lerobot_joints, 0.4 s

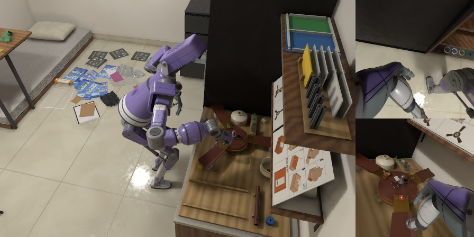R joints 111 102 -73 117 101 -60 2, 411 -395 927, -10 11 -99, 97 25 -7, 24, tips 15 20 124, 15 74 125, 7 44 74, -10 40 66. L joints -10 46 -1 95 67 -56 18, 122 312 519, -59 -53 -61, -65 -12 75, 96, tips 15 12 123, 21 -106 124, 4 -106 125, -13 -107 122. Torso joints 327. Base. Camera 157 -1440 2181, 0 71 -71, 100 -1 -1
{"right_j1.pos": 110.5, "right_j2.pos": 102.1, "right_j3.pos": -73.0, "right_j4.pos": 116.7, "right_j5.pos": 100.9, "right_j6.pos": -59.7, "right_j7.pos": 1.9, "right_grip.pos": 25, "right_thumb_x.pos": 15.3, "right_thumb_y.pos": 19.7, "right_thumb_z.pos": 124.3, "right_index_x.pos": 15.0, "right_index_y.pos": 73.9, "right_index_z.pos": 125.5, "right_middle_x.pos": 6.6, "right_middle_y.pos": 43.7, "right_middle_z.pos": 73.8, "right_ring_x.pos": -9.8, "right_ring_y.pos": 40.4, "right_ring_z.pos": 65.9, "left_j1.pos": -10.3, "left_j2.pos": 45.7, "left_j3.pos": -0.5, "left_j4.pos": 95.5, "left_j5.pos": 67.4, "left_j6.pos": -55.8, "left_j7.pos": 17.6, "left_grip.pos": 100, "left_thumb_x.pos": 15.1, "left_thumb_y.pos": 12.0, "left_thumb_z.pos": 123.1, "left_index_x.pos": 21.1, "left_index_y.pos": -105.7, "left_index_z.pos": 124.2, "left_middle_x.pos": 4.0, "left_middle_y.pos": -106.2, "left_middle_z.pos": 125.3, "left_ring_x.pos": -12.5, "left_ring_y.pos": -106.9, "left_ring_z.pos": 121.6, "t1.pos": 326.6, "forward.pos": 0.0, "left.pos": 0.0, "turn_left.pos": 0.0}

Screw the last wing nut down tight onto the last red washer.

{"right_j1.pos": 107.6, "right_j2.pos": 96.9, "right_j3.pos": -78.9, "right_j4.pos": 86.7, "right_j5.pos": 121.9, "right_j6.pos": -63.6, "right_j7.pos": -32.3, "right_grip.pos": 25, "right_thumb_x.pos": 15.1, "right_thumb_y.pos": 19.7, "right_thumb_z.pos": 124.3, "right_index_x.pos": 14.6, "right_index_y.pos": 74.0, "right_index_z.pos": 125.5, "right_middle_x.pos": 6.6, "right_middle_y.pos": 43.7, "right_middle_z.pos": 73.9, "right_ring_x.pos": -9.8, "right_ring_y.pos": 40.4, "right_ring_z.pos": 66.0, "left_j1.pos": -10.3, "left_j2.pos": 45.8, "left_j3.pos": -0.5, "left_j4.pos": 95.6, "left_j5.pos": 67.3, "left_j6.pos": -55.9, "left_j7.pos": 17.6, "left_grip.pos": 100, "left_thumb_x.pos": 15.1, "left_thumb_y.pos": 12.0, "left_thumb_z.pos": 123.1, "left_index_x.pos": 21.1, "left_index_y.pos": -105.7, "left_index_z.pos": 124.2, "left_middle_x.pos": 4.0, "left_middle_y.pos": -106.2, "left_middle_z.pos": 125.3, "left_ring_x.pos": -12.5, "left_ring_y.pos": -106.9, "left_ring_z.pos": 121.5, "t1.pos": 326.3, "forward.pos": 0.0, "left.pos": 0.0, "turn_left.pos": 0.0}
